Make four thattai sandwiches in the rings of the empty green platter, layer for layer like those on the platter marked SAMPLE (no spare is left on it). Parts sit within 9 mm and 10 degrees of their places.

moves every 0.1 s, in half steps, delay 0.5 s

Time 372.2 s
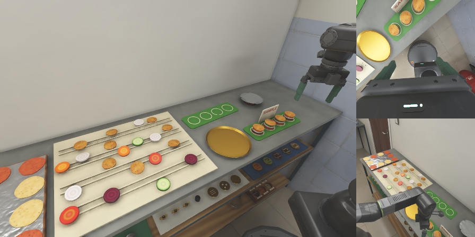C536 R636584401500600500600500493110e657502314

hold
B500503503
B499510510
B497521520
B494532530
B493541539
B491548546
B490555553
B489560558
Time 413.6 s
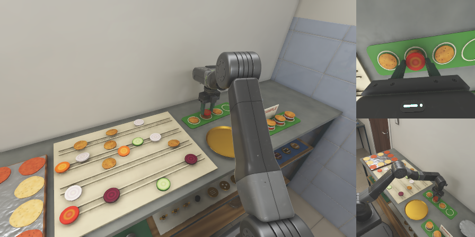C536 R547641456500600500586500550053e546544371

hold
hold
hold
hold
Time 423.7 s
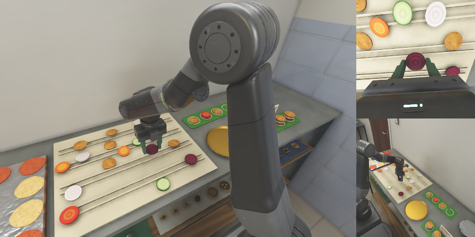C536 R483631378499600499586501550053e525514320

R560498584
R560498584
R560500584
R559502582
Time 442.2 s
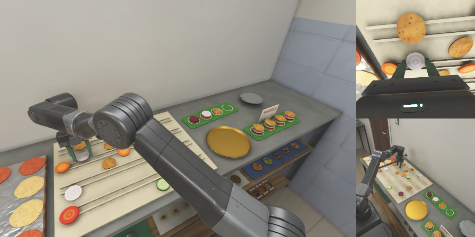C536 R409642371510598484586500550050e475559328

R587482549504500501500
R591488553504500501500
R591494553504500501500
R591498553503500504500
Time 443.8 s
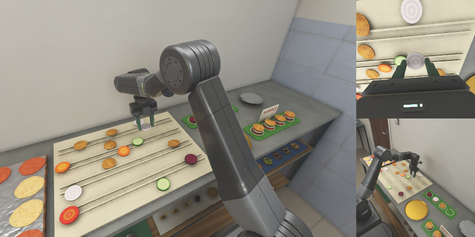C536 R474632411504600493586500550050e513532343

R589500553504500501500
R589502553504500501500
R589506551504500501500
R585512550504500501500
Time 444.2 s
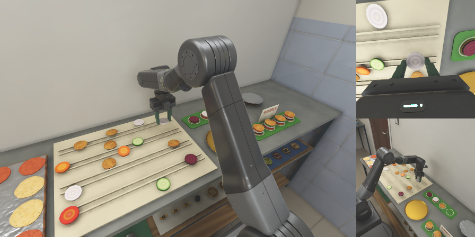C536 R493631423503600495586500550050e522531349

R578518547504500501500
R562522535504500501500
R546522525
R526516514
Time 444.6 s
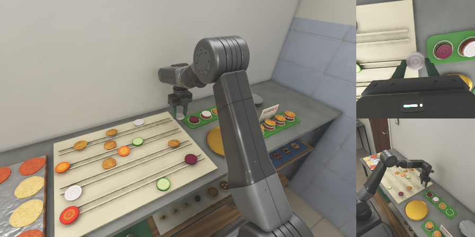C536 R513633435501600497586500550050e531532356

R515512508
hold
hold
hold
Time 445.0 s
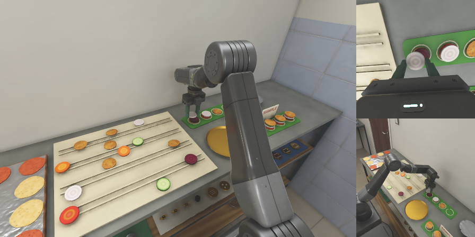C536 R527637444500600500586500551050e537536362

hold
hold
R497500496
hold
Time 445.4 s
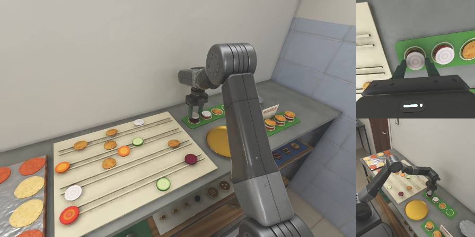C536 R529639445500600500586500550050e537537363

R497498496
hold
hold
R502510498
R503520495
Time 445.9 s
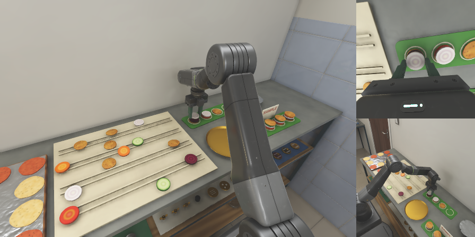C536 R528639445500600500586500550050e537537363

R502518498
R500510498500500500515
hold
hold
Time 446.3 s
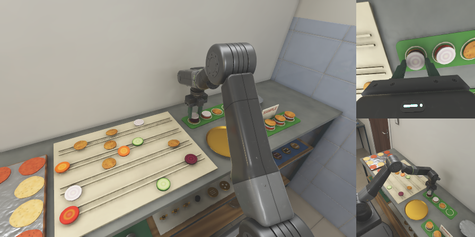C536 R528640444500600500586500550050e537537363

hold
hold
hold
hold
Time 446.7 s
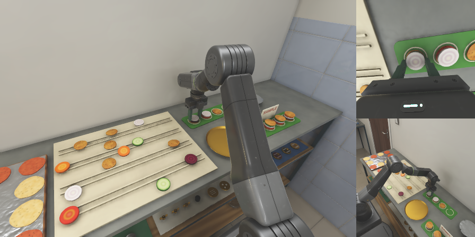C536 R529643444500600500586500550050e537538364

hold
R502490498
R498480498
R485464494
R468456489500500500503
R442458479
R421468472498500498500
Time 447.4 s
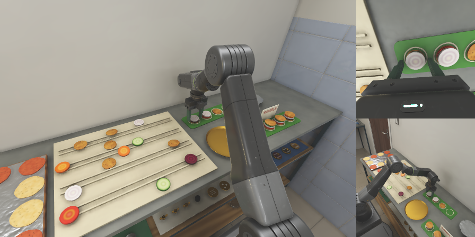C536 R529643444500600500586500550065e537538364

R408480470
R404488470498500498500
R404494468
R406498468498500500500
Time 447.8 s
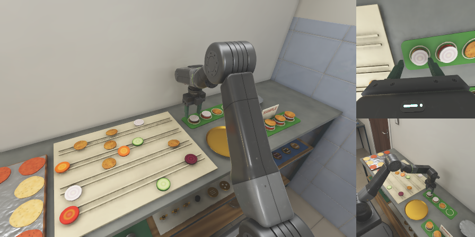C536 R522634442500600500586500550065e534535360

R406498468496500501500
R406498470
R406500470498500498500
R406498468498500498500
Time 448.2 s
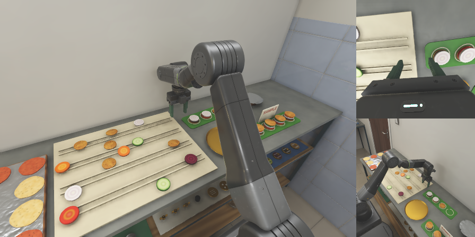C536 R504632437502600498586499550068e527535357

R404498468
R406498470498500500500
R406500470
R406502470498500500500
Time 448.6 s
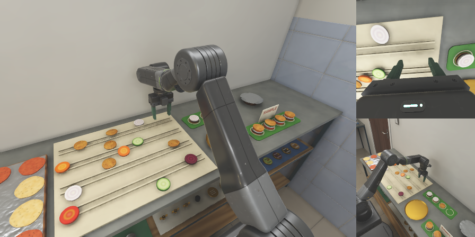C536 R480631429503600496586500551068e514538353

R408504470496500499500
R408506470
R409512472498500500500
R415516473498500500500
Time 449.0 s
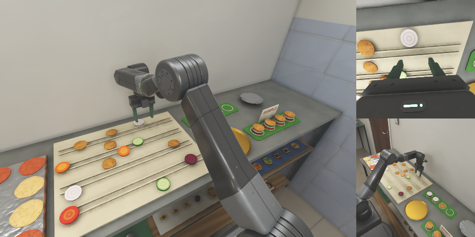C536 R459632423503600494586500551068e504544350

R432520476
R451520481
R470514488
R485508496
